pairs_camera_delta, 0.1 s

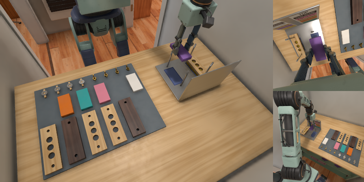R 186 -177 611, -6 53 84, -92 31 -26, 44. Base. Camera 605, 5 -53 -84

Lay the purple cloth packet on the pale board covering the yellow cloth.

position x=+49 y=-15 z=+11 rotation rx=+0.0 ry=+0.2 rz=-0.2 grip=-7 | base forward=+0 left=+0 turn_left=+0.0
